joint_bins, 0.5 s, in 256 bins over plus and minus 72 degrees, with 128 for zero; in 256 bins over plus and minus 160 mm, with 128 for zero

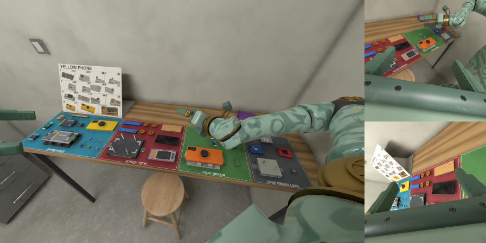R joints 63 74 -83 140 22 -78 -25, 474 -283 207, 91 0 -42, -30 -71 -64, 110. L joints 64 52 -38 105 -80 83 -62, 453 142 371, 1 -92 -39, -99 -5 9, 110. Torso joints 375. Base. Camera 126 -42 567, 64 -37 -67, -50 -87 0

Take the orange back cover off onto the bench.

136 117 106 130 158 83 122 255 128 128 128 128 128 128 128 255 128 128 128 128
